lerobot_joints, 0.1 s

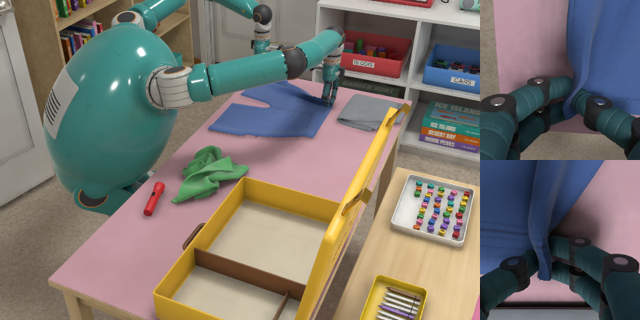R joints 126 47 -92 58 104 -83 -3, 670 -161 17, 1 -1 -100, 77 64 0, 1, tips 0 -22 143, 12 -4 144, -12 -4 144. L joints 131 58 -97 94 -76 76 -79, 560 126 15, 1 0 -100, -76 -65 0, 0, tips 0 16 143, 12 2 144, -12 4 143. Torso joints 297. Base. Camera -351 -1572 978, 35 74 -58, 90 -44 -1
{"right_j1.pos": 125.6, "right_j2.pos": 47.4, "right_j3.pos": -91.9, "right_j4.pos": 58.4, "right_j5.pos": 103.8, "right_j6.pos": -82.9, "right_j7.pos": -2.6, "right_grip.pos": 1, "right_thumb_x.pos": 0.0, "right_thumb_y.pos": -21.7, "right_thumb_z.pos": 143.4, "right_index_x.pos": 11.5, "right_index_y.pos": -3.6, "right_index_z.pos": 143.8, "right_middle_x.pos": -11.5, "right_middle_y.pos": -3.8, "right_middle_z.pos": 143.7, "left_j1.pos": 130.6, "left_j2.pos": 58.4, "left_j3.pos": -96.6, "left_j4.pos": 93.6, "left_j5.pos": -76.5, "left_j6.pos": 75.8, "left_j7.pos": -79.3, "left_grip.pos": 0, "left_thumb_x.pos": 0.0, "left_thumb_y.pos": 16.2, "left_thumb_z.pos": 143.4, "left_index_x.pos": 11.5, "left_index_y.pos": 2.4, "left_index_z.pos": 144.1, "left_middle_x.pos": -11.5, "left_middle_y.pos": 3.8, "left_middle_z.pos": 143.2, "t1.pos": 296.6, "forward.pos": 0.0, "left.pos": 0.0, "turn_left.pos": 0.0}

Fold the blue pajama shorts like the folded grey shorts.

{"right_j1.pos": 125.2, "right_j2.pos": 47.3, "right_j3.pos": -92.0, "right_j4.pos": 58.2, "right_j5.pos": 103.7, "right_j6.pos": -82.4, "right_j7.pos": -2.8, "right_grip.pos": 0, "right_thumb_x.pos": 0.0, "right_thumb_y.pos": 7.4, "right_thumb_z.pos": 129.0, "right_index_x.pos": 11.5, "right_index_y.pos": -24.1, "right_index_z.pos": 130.2, "right_middle_x.pos": -11.5, "right_middle_y.pos": -24.1, "right_middle_z.pos": 130.2, "left_j1.pos": 130.2, "left_j2.pos": 58.2, "left_j3.pos": -96.8, "left_j4.pos": 93.3, "left_j5.pos": -76.8, "left_j6.pos": 75.7, "left_j7.pos": -79.5, "left_grip.pos": 0, "left_thumb_x.pos": 0.0, "left_thumb_y.pos": -12.7, "left_thumb_z.pos": 127.0, "left_index_x.pos": 11.5, "left_index_y.pos": 23.6, "left_index_z.pos": 130.9, "left_middle_x.pos": -11.5, "left_middle_y.pos": 22.2, "left_middle_z.pos": 131.4, "t1.pos": 296.3, "forward.pos": 0.1, "left.pos": 0.0, "turn_left.pos": 0.0}
